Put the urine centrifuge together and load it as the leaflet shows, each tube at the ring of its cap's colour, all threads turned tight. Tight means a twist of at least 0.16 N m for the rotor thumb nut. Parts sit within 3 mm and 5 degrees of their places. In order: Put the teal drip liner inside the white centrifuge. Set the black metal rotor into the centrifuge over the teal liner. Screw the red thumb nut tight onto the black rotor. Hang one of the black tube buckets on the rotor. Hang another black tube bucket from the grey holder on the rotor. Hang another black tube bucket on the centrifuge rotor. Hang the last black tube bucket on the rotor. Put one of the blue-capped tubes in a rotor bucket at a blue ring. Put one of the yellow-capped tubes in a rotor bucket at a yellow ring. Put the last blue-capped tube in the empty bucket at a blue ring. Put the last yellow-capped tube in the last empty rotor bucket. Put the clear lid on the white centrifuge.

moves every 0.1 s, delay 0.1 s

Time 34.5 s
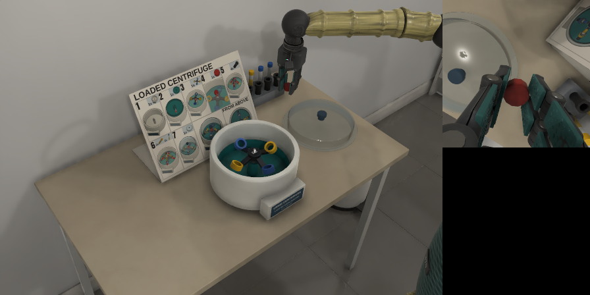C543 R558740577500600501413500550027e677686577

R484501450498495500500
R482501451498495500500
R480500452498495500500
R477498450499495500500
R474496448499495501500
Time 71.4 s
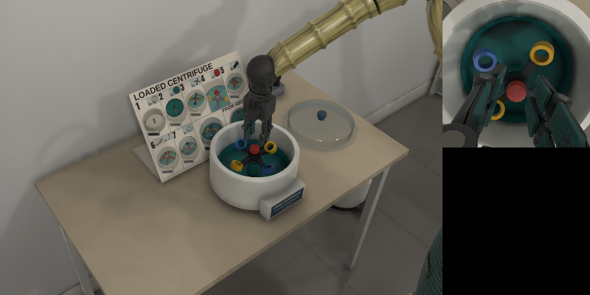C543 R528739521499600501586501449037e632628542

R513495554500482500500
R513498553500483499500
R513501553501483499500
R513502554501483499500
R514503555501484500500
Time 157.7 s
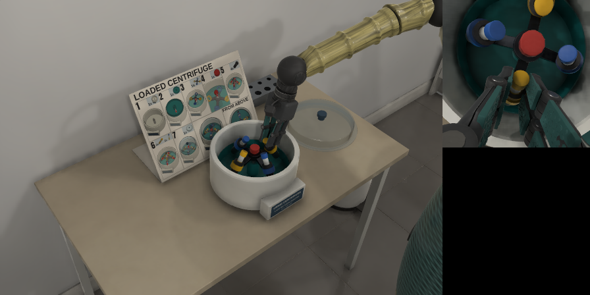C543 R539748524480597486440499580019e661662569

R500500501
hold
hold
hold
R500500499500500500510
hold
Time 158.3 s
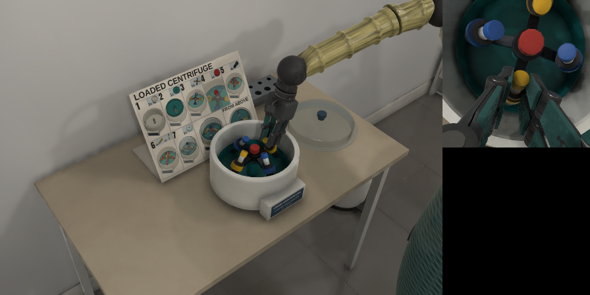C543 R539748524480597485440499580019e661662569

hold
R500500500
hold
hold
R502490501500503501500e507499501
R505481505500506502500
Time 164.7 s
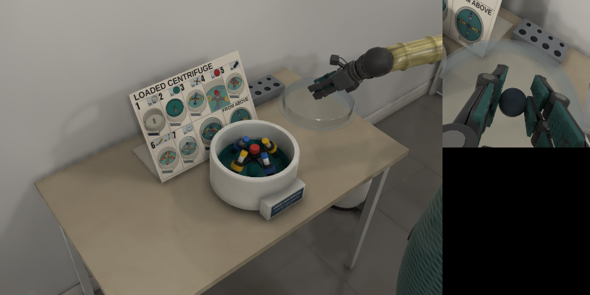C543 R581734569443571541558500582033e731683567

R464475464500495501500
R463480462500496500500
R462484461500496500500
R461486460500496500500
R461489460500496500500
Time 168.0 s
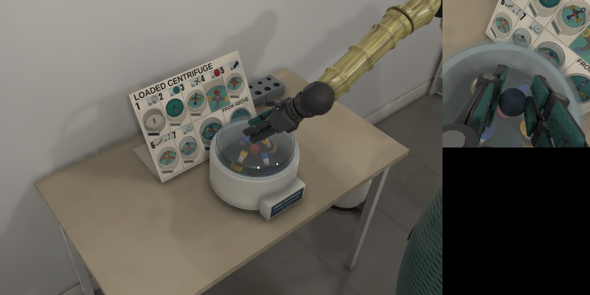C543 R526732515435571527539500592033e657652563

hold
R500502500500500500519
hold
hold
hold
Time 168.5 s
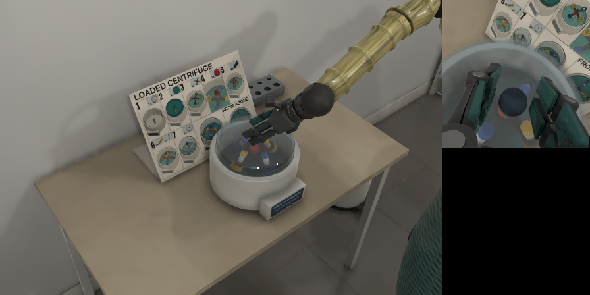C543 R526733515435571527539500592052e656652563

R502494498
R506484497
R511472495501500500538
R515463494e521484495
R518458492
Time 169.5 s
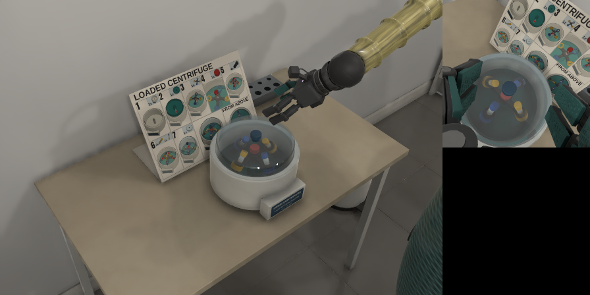C543 R540703509435570528539499592090e674639558

R506488497
hold
R500499499
hold
hold
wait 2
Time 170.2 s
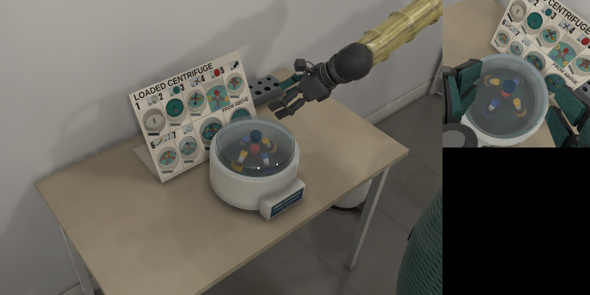C543 R542699508435571528539499592090e678637557

R499500499
hold
hold
hold
hold
hold
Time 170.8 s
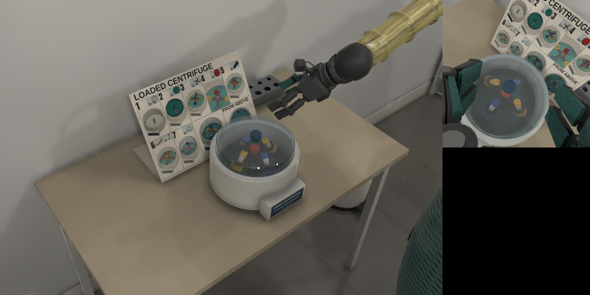C543 R542699508435571528539499592090e677637557

hold
hold
hold
hold
hold
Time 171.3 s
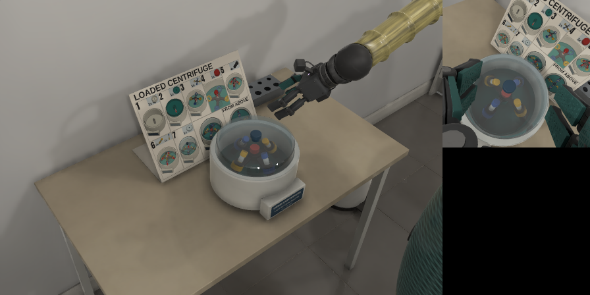C543 R542699508435571528539499592090e677637557

done
